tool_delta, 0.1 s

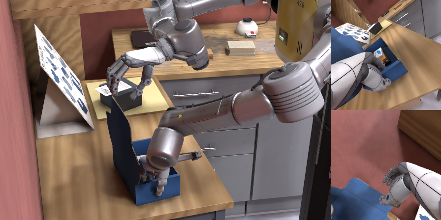R -115 621 1255, -44 88 -17, -82 -47 -32, 40, tips 14 23 134, 25 79 135, 6 79 135, -11 80 131. L -29 875 1160, 0 100 0, 35 0 -94, 4, tips 17 -42 133, 25 -61 135, 7 -62 134, -12 -61 131. Base. Camera 911, 0 47 88, 100 1 0

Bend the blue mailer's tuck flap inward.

R499500506500500500499t500501500i500501500m500500500r500498500 L501500503500500500496t493471486i497516493m499507497r500504499 B500500500
